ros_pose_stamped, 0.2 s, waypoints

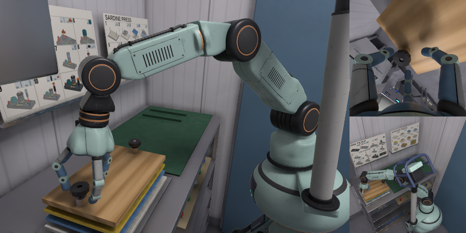R 440 498 1049, 10 18 -98, -88 -45 -17, 67, tips 0 -42 146, 36 21 146, -36 21 147. Base. Camera 123 815 1381, 31 -88 -36, -94 -35 4
pose: {position: {x: 0.4398, y: 0.4985, z: 1.0491}, orientation: {x: -0.850, y: 0.517, z: 0.004, w: 0.100}}
gripper: {position: 0.0672}
thumb: {thumb_x: 0.0000, thumb_y: -0.0418, thumb_z: 0.1463}
index: {index_x: 0.0358, index_y: 0.0208, index_z: 0.1465}
middle: {middle_x: -0.0359, middle_y: 0.0211, middle_z: 0.1465}
base: {forward: 0.0000, left: 0.0000, turn_left: 0.000}

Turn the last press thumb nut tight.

pose: {position: {x: 0.4337, y: 0.4958, z: 1.0471}, orientation: {x: -0.851, y: 0.515, z: -0.017, w: 0.100}}
gripper: {position: 0.0668}
thumb: {thumb_x: 0.0000, thumb_y: -0.0413, thumb_z: 0.1464}
index: {index_x: 0.0360, index_y: 0.0211, index_z: 0.1464}
middle: {middle_x: -0.0355, middle_y: 0.0211, middle_z: 0.1466}
base: {forward: 0.0001, left: 0.0001, turn_left: 0.000}
